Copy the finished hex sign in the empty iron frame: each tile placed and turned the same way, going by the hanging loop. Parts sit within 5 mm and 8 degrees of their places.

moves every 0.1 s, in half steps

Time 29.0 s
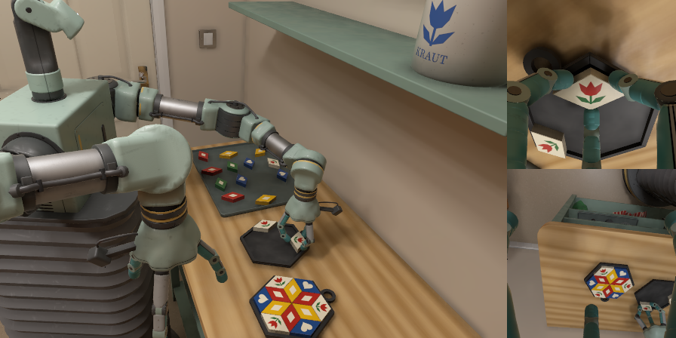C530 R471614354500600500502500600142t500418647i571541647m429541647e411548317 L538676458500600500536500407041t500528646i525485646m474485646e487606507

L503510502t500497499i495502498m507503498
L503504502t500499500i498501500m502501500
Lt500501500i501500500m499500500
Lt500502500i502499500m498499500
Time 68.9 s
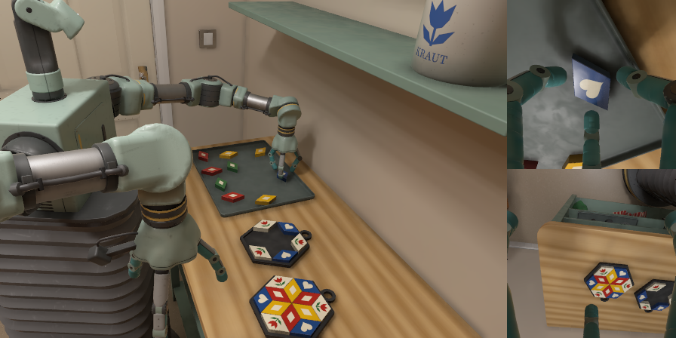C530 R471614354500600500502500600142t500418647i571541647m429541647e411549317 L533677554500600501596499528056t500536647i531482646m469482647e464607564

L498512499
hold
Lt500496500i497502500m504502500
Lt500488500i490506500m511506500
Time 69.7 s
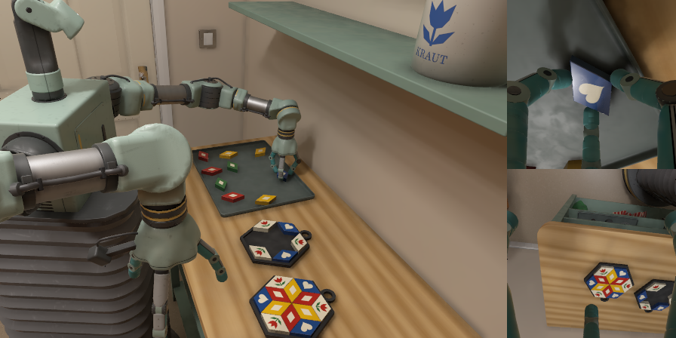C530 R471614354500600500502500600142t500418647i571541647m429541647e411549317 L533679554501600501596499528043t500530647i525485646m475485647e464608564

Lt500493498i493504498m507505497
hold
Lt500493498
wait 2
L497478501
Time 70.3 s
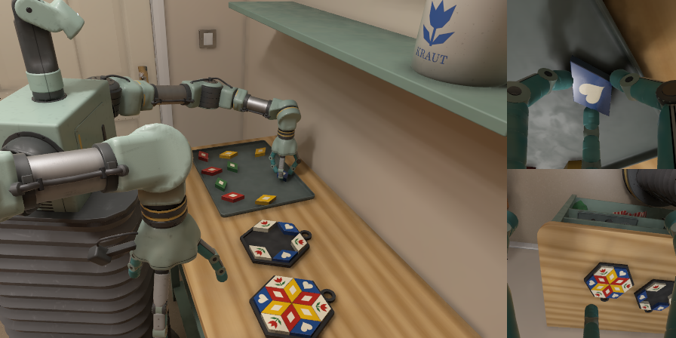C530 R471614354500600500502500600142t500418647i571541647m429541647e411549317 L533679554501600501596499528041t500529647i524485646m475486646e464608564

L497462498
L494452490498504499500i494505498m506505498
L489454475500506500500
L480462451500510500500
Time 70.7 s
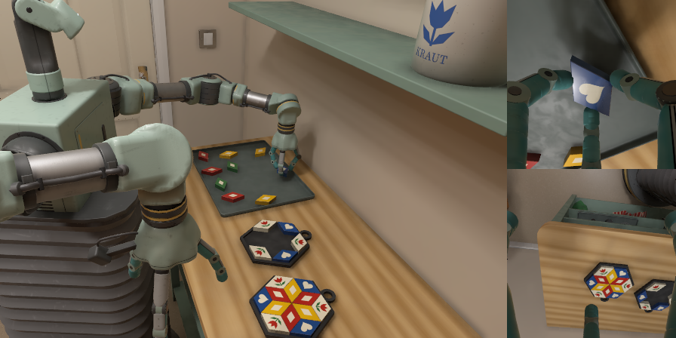C530 R471614354500600500502500600142t500418647i571541647m429541647e411549317 L533672552501600500597499526042t500529647i524486646m475486646e463605565

L473468427500514500500
L465474398499516502500
L459480376499516502500
L453484362499516502500
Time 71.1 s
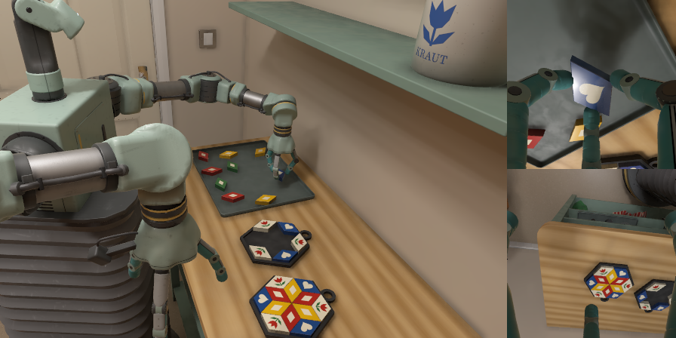C530 R471614354500600500502500600142t500418647i571541647m429541647e411549317 L527669536500600500598500518041t500529647i524486646m475486646e463603566

L452490356500518500500i495506498
L452492356500518500500
L452496356500518500500
L452496356500518500500
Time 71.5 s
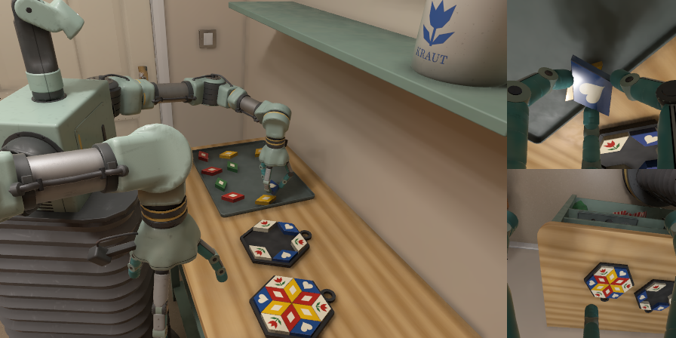C530 R471614354500600500502500600142t500418647i571541647m429541647e411549317 L520668513501600501600499508041t500529647i525486646m476486646e467604561

L450498355499518502500
L449498357499516502500
L452500356497516501500m505506498
L451502358498516499500e546524413
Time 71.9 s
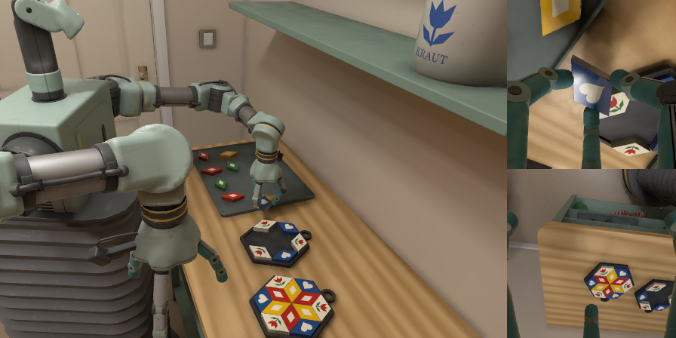C530 R471614354500600500502500600142t500418647i571541647m429541647e411549317 L513668490500600500600500499042t500529647i525486646m475486646e474606551

L453506359498518499500
L456508373500518500500
L462510390500518500500
L471514418500514500500
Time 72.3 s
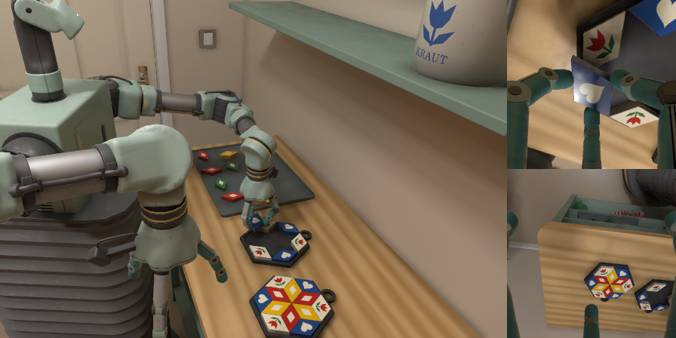C530 R471614354500600500502500600142t500418647i571541647m429541647e411549317 L506670470501600501599500489042t500530647i525486646m475486646e480609537

L479516444497510501500
L487512471497506501500
L493506489
hold
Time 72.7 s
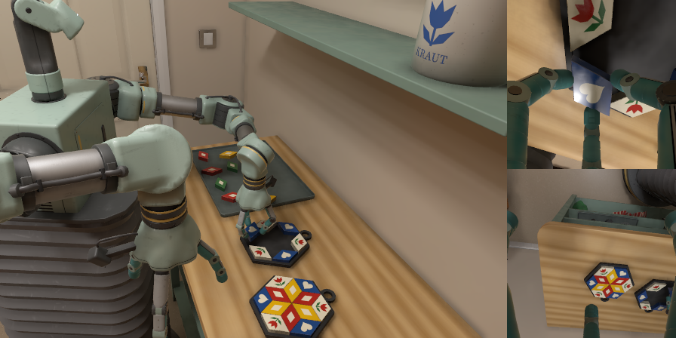C530 R471614354500600500502500600142t500418647i571541647m429541647e411549317 L504672464500600500599500486042t500530647i525486646m475486646e482611531

hold
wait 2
L497496501501500498500
L497502501
L496514502
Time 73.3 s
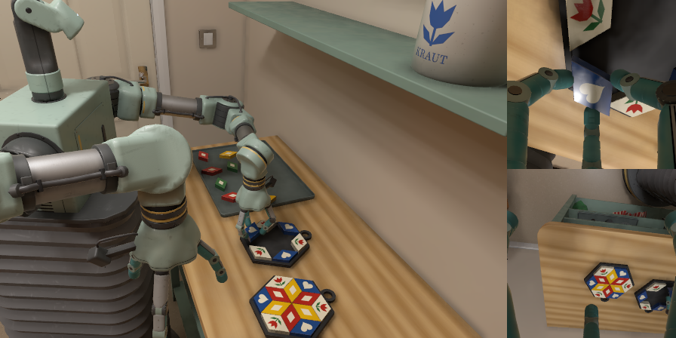C530 R471614354500600500502500600142t500418647i571541647m429541647e411549317 L504672464501600500599499486042t500530647i525486646m475486646e482611531

L496522502500498500500
L495526501
L495520501
L492514502500500500500
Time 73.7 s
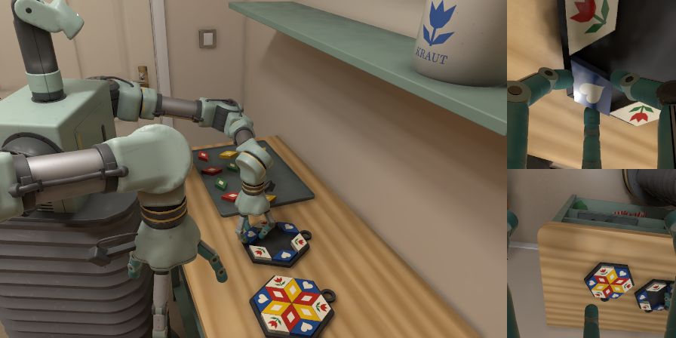C530 R471614354500600500502500600142t500418647i571541647m429541647e411549317 L504676464500600500599500486042t500530647i525486646m475486646e481614531

L492506502t500496499i497502499m502503499
Lt500501500i499500500m501500500
Lt500501500i501499500m499499500
L496498502t500502500i503499500m497498500
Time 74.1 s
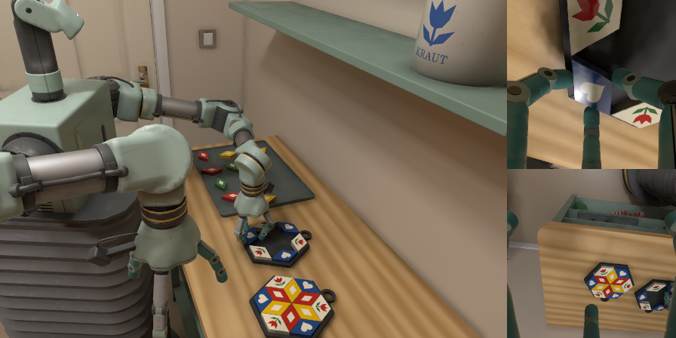C530 R471614354500600500502500600142t500418647i571541647m429541647e411549317 L503677464500600500599500486044t500532647i525485647m475485647e481615531

Lt500503500i504498500m496498500
Lt500505500i505497500m495497500
hold
Lt500502500m497498500
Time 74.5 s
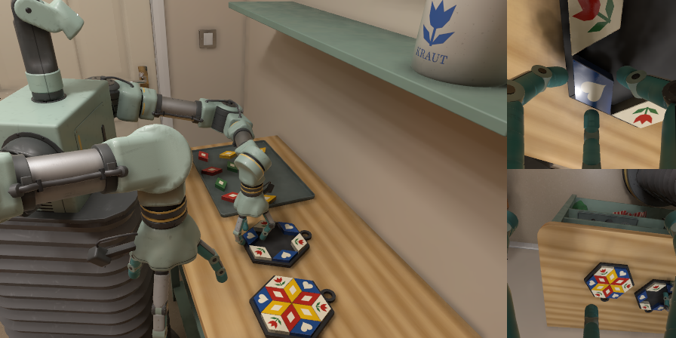C530 R471614354500600500502500600142t500418647i571541647m429541647e411549317 L503677464500600500599500486055t500537647i530483647m470482647e481615531

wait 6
L498498503
hold
hold
L498482503
L497466505
L495458513500504500500
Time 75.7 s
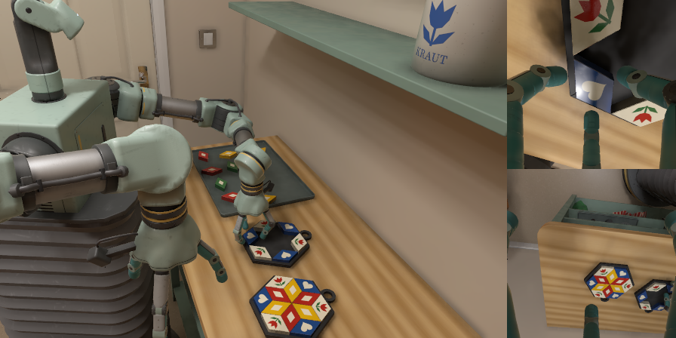C530 R471614354500600500502500600142t500418647i571541647m429541647e411549317 L503676464501600500599500486056t500537647i531483647m469482647e481614531

L490462524500508500500
L486470547500512500500
L479474571500516500500
L472480599500520500500
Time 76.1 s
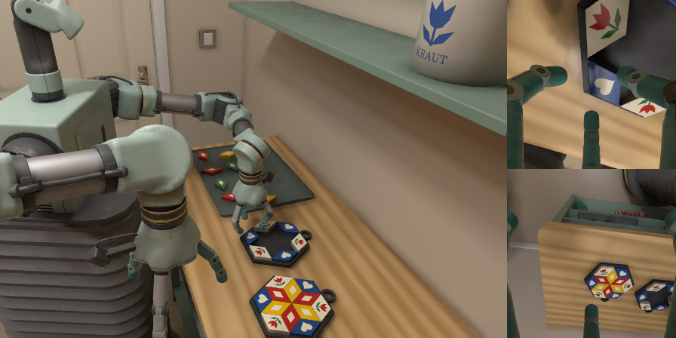C530 R471614354500600500502500600142t500418647i571541647m429541647e411549317 L502670470501600500598499481056t500537647i531483647m469482647e480609537

L465482619500524500500
L463488631500524500500
L461492635500524500500
L460500636499522502500
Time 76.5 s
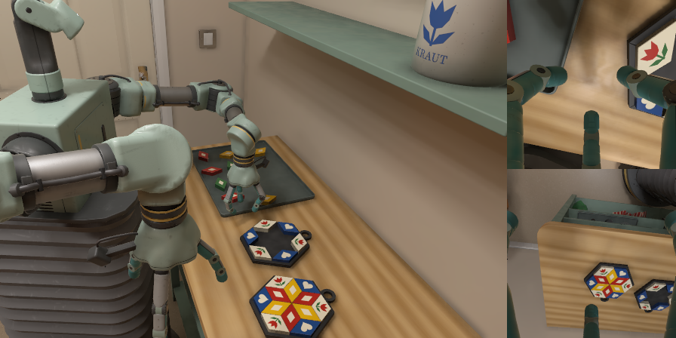C530 R471614354500600500502500600142t500418647i571541647m429541647e411549317 L496668489501600500595499468056t500537647i531483647m469482647e471606555

L461504635500524500500
L463508622500522500500
L468512606502522501500
L475516578502518501500
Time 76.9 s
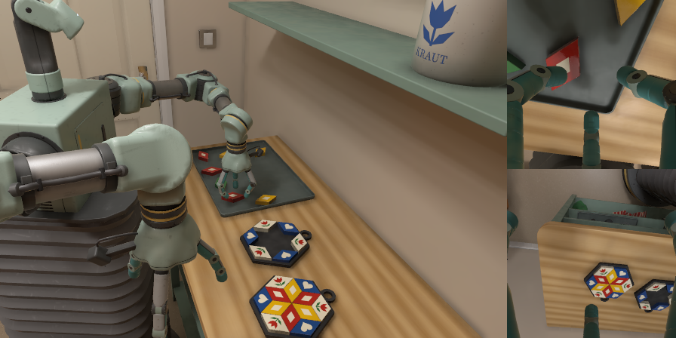C530 R471614354500600500502500600142t500418647i571541647m429541647e411549317 L491670509501600500590499457056t500537647i531482647m469482647e457604571

L484518555502516501500
L489514531
hold
hold
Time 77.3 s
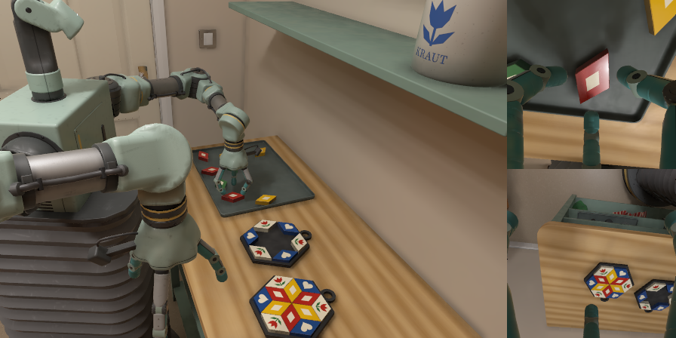C530 R471614354500600500502500600142t500418647i571541647m429541647e411549317 L489672516500600500587500451056t500537647i531482647m469482647e452603576

hold
hold
L498510496
L499522495
L497534494
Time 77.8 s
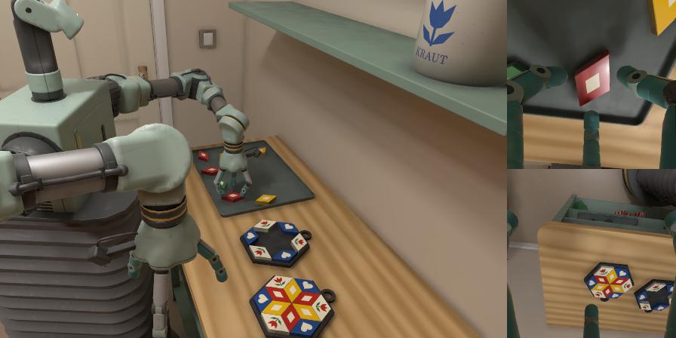C530 R471614354500600500502500600142t500418647i571541647m429541647e411549317 L489674516500600500587500451056t500537647i531482647m469482647e452604575

L498534496
L496524500
L497512501
hold
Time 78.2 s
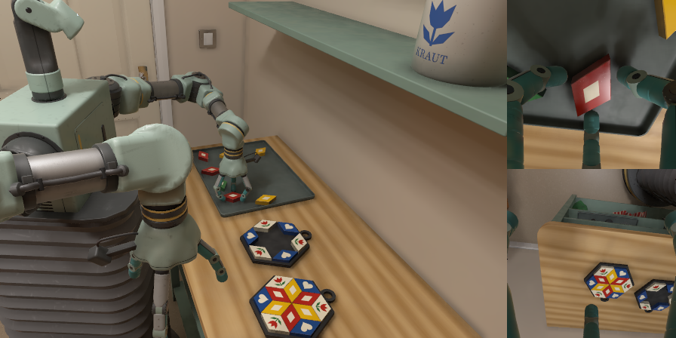C530 R471614354500600500502500600142t500418647i571541647m429541647e411549317 L489679516500600500587500451056t500537647i531482647m469482647e452607575

Lt500494499i496502500m504502500
Lt500487499i489506500m510506500
Lt500488500m510506500
Lt500497499i496502499m504502499
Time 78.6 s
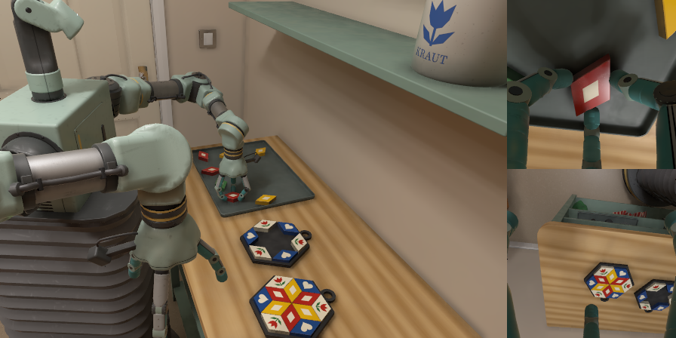C530 R471614354500600500502500600142t500418647i571541647m429541647e411549317 L489679516501600500587500451042t500528647i525485648m474486648e452607575

Lt500497498i493504497m506503497
Li493504496
hold
Li494503497m506501498
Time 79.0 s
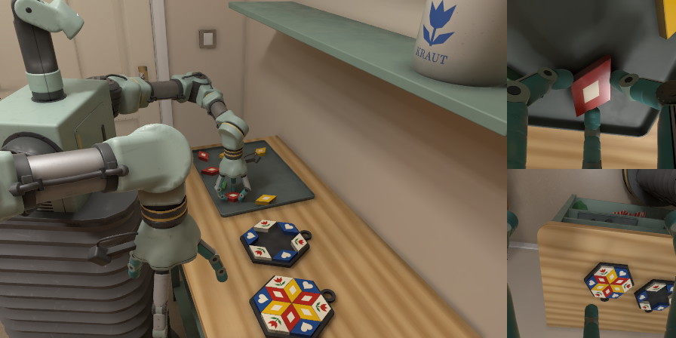C530 R471614354500600500502500600142t500418647i571541647m429541647e411549317 L489679516500600500587500451042t500528646i525486646m474486646e452607575

hold
hold
hold
L499478502
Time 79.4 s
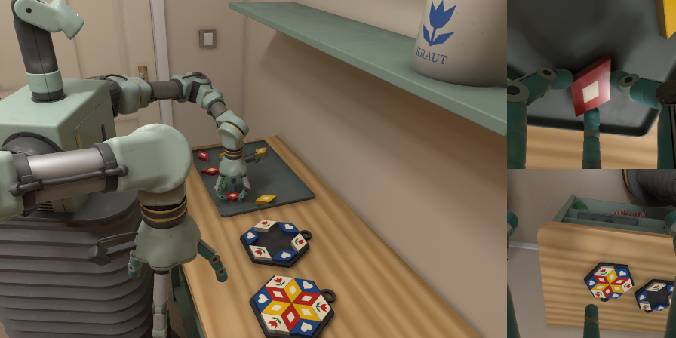C530 R471614354500600500502500600142t500418647i571541647m429541647e411549317 L489679516500600500587500451042t500528646i526485646m475486646e452607575

L500462500
L503452490500506500500
L508456479500512500500
L518464457500524500500
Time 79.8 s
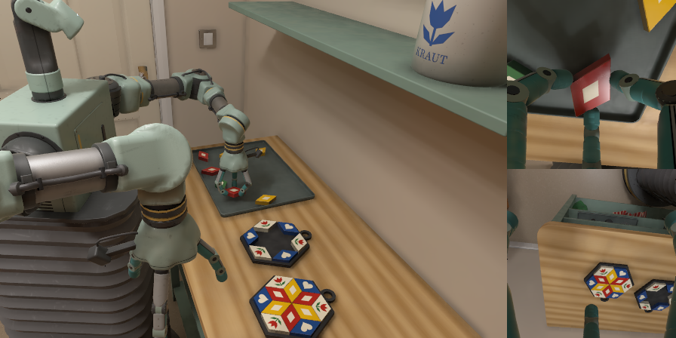C530 R471614354500600500502500600142t500418647i571541647m429541647e411549317 L490672514501600500585500447042t500528646i526485646m475486646e453604574

L530470437500534500500
L544476412500542500500
L553480394500546500500
L558486381500548500500
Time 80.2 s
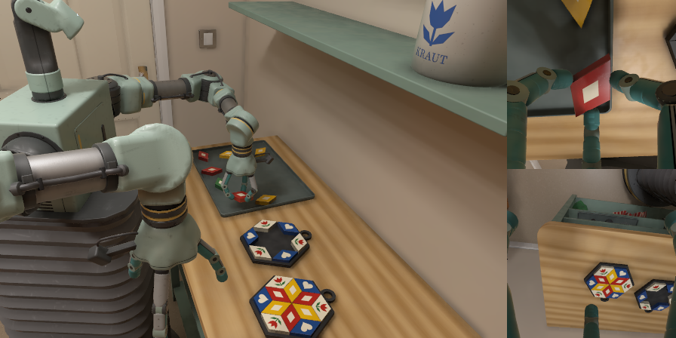C530 R471614354500600500502500600142t500418647i571541647m429541647e411549317 L497669500500600500571500430042t500528646i526485646m475486646e464602565

L560490378500548500500
L561496376500546500500
L559502379500546500500
L553508390498546499500
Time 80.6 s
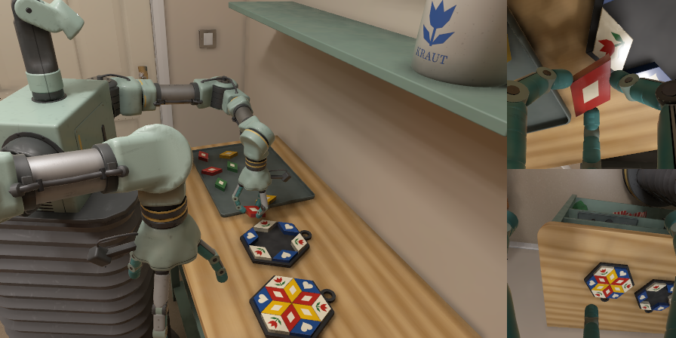C530 R471614354500600500502500600142t500418647i571541647m429541647e411549317 L506669481500600501551501414042t500528646i526485646m475486646e477601547

L546510406499546497500
L534514430499538497500
L524516451499530497500
L512512475i494504498
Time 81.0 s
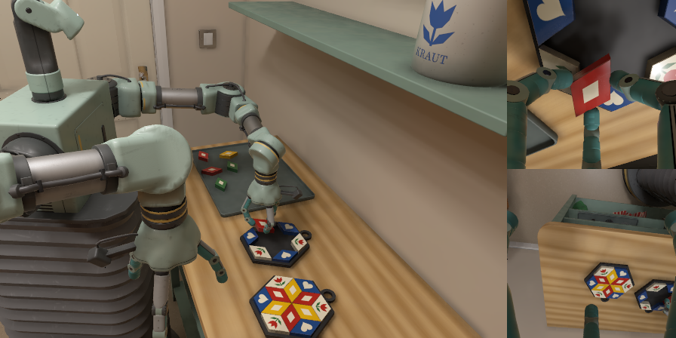C530 R471614354500600500502500600142t500418647i571541647m429541647e411549317 L512671469500600501532500405042t500528646i526485646m475486646e483601533

hold
hold
hold
hold
L498502496
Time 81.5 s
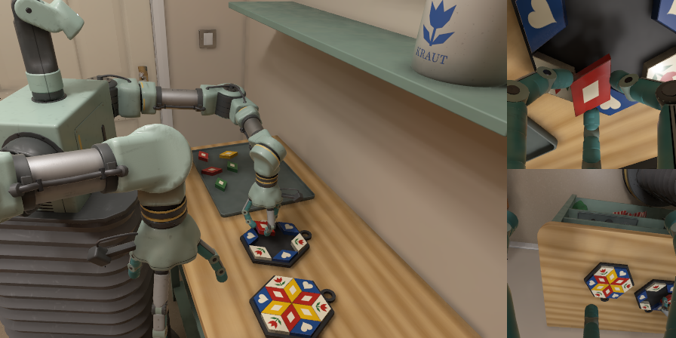C530 R471614354500600500502500600142t500418647i571541647m429541647e411549317 L513672468501600500530500405042t500528646i526486646m475485646e483602531

L499506495
L499510495500498500500
L499512497
L497510501
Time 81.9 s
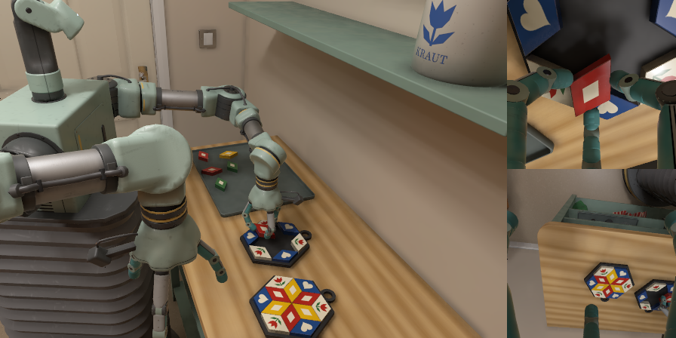C530 R471614354500600500502500600142t500418647i571541647m429541647e411549317 L513674467501600500531500405042t500528646i526486646m475485646e483603530

hold
L498502503
hold
hold
hold
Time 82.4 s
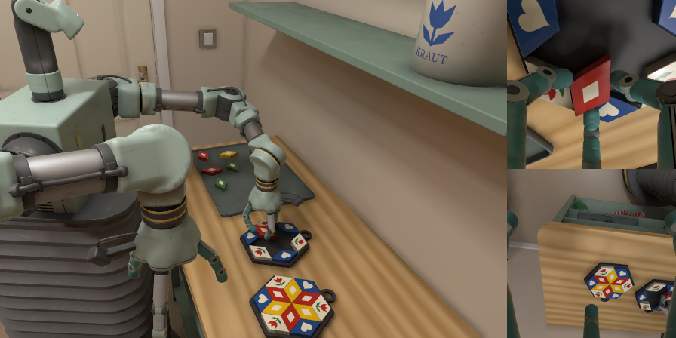C530 R471614354500600500502500600142t500418647i571541647m429541647e411549317 L513675467501600500531500405042t500528646i526486646m475485646e483604530

L497498501t500497499i495503499m504501499
Lt500499500i498501500m501500500
Lt500501500i501500500m499500500
Lt500502500i502499500m498499500
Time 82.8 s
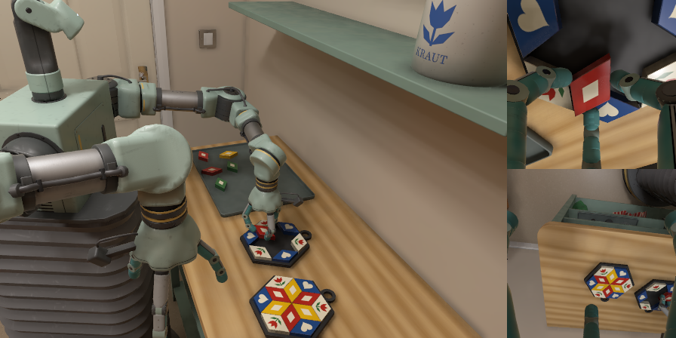C530 R471614354500600500502500600142t500418647i571541647m429541647e411549317 L513675467501600500531500405044t500529646i527485647m474485646e483604530

Lt500504500i503498500m497498500
Lt500505500i503498500m496497500
Lt500505500m496498500
Li502498500
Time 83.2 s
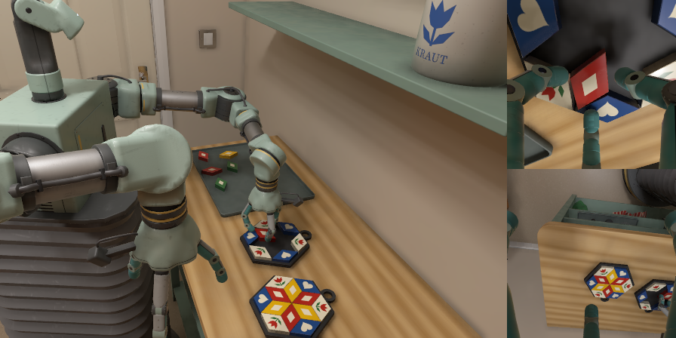C530 R471614354500600500502500600142t500418647i571541647m429541647e411549317 L513675467501600500531500405053t500535646i530483647m470483646e483604530

hold
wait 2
L498490503
L497482505
L495474513500498500500
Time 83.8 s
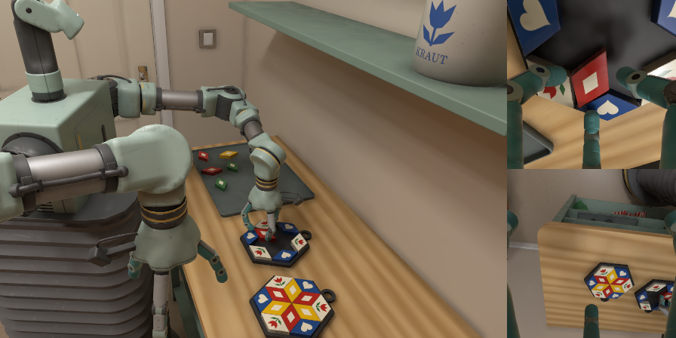C530 R471614354500600500502500600142t500418647i571541647m429541647e411549317 L513674467501600500531500405055t500535646i531482647m469483646e483603530

L492472525500494500500
L485472549500486500500
L478474573500478500500
L472478604500472500500e460500592
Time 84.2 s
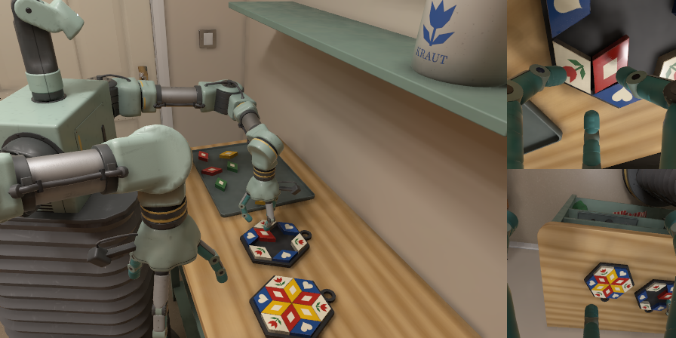C530 R471614354500600500502500600142t500418647i571541647m429541647e411549317 L511670475501600500538500408055t500535646i531482647m469483646e482601536

L467482624500470500500e446502608
L463488638500470500500e434502617
L460492643499470502500e424498618
L460496643500468500500e417496614
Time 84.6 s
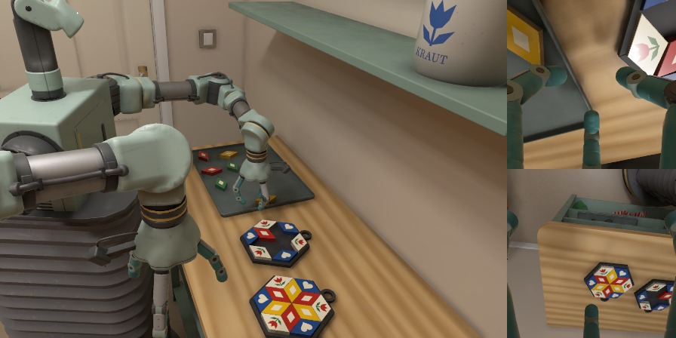C530 R471614354500600500502500600142t500418647i571541647m429541647e411548317 L506668496501600500553500415055t500535646i531482647m469483646e472600555

L460498644500468500500e411496608
L460498644500468500500e406494601
L460498644500468500500
L460496644500468500500
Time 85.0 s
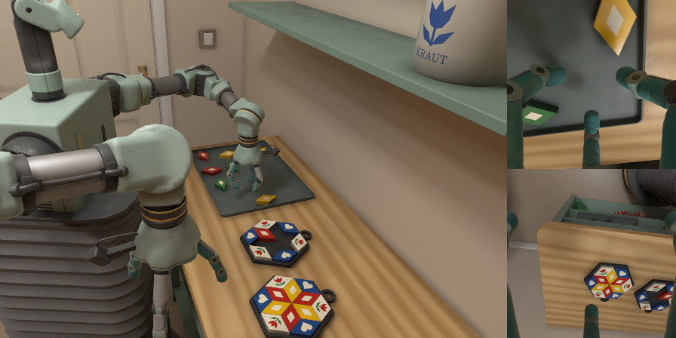C530 R471614354500600500502500600142t500418647i571541647m429541647e411549317 L500668519501600500567499426055t500535646i531482647m469483646e457600572

L460496644500468500500
L460498644499470502500
L460498644499470502500
L460498644502470501500
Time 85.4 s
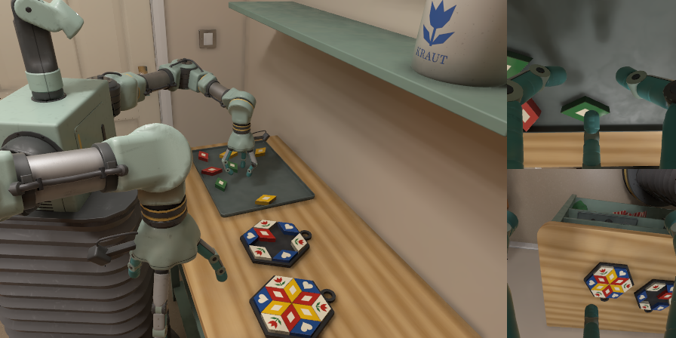C530 R471614354500600500502500600142t500418647i571541647m429541647e411548317 L494668542500600499579499439055t500535646i531482647m469483646e440598584

L460498644502468501500
L461498642502468501500
L461500642500468500500
L461502642500470500500
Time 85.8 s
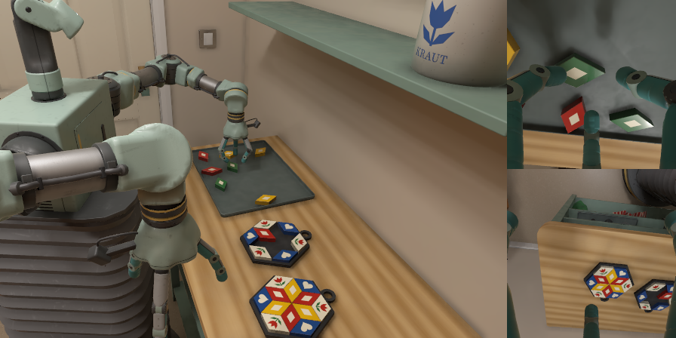C530 R471614354500600500502500600142t500418647i571541647m429541647e411548317 L488668565500600500588500453055t500535646i531482647m469483646e425597590

L459506641501470498500
L463508627501470498500
L469512609501470498500
L478514582500476500500
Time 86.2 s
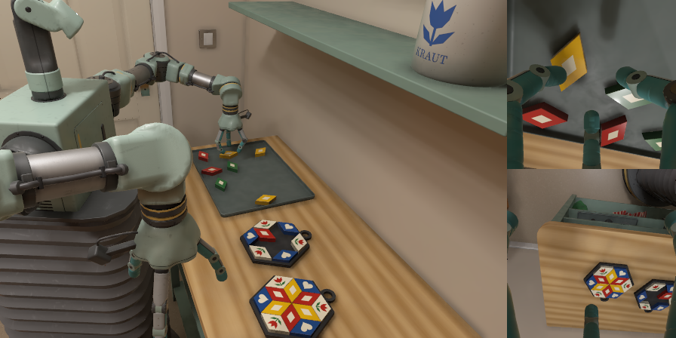C530 R471614355500600500502500600142t500418647i571541647m429541647e411548317 L483670585501600500595499469055t500535646i531482647m469483646e415596593

L483516557502482501500
L491512532
hold
hold
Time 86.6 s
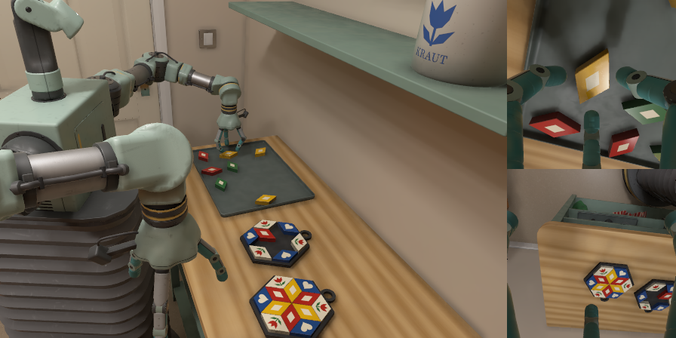C530 R471614355500600500502500600142t500418647i571541647m429541647e411548317 L482672591500600500597500474055t500535646i531482647m469483646e413596594

hold
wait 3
L498496496
L499496495
hold
